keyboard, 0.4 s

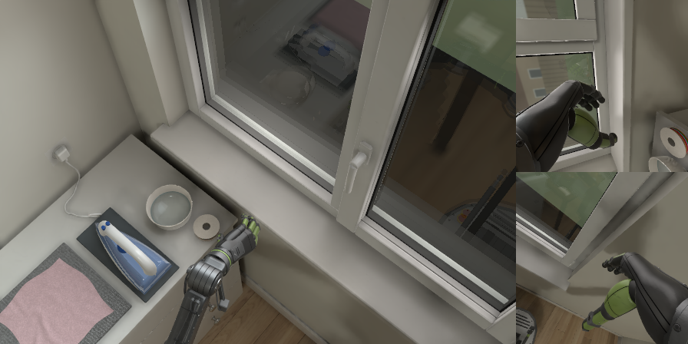R 460 990 92, 0 100 0, 65 0 76, 96, tips 15 -12 123, 21 106 124, 4 106 125, -13 107 122, -28 104 102. L -89 1380 574, -23 65 73, -94 4 -33, 59, tips 15 -9 125, 21 -85 126, 4 -82 126, -12 -83 122, -27 -78 110. Camera 2450, -2 88 48, 100 2 0

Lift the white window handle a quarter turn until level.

L> d66 r65 s17 i3 e7 j1 x25 thumb 0 -9 0 index 0 9 0 middle 0 7 0 ring 0 8 0 little 0 5 0
